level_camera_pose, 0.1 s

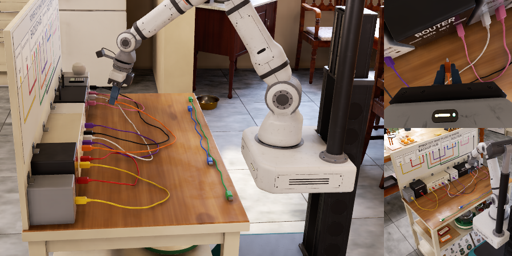R -256 633 1818, -27 96 5, 17 0 99, 14. Base. Camera 1471, 1 37 93, 100 -3 0
R436658704473596505517500599014 B500500500

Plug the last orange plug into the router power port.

R430659698473596500501500600000
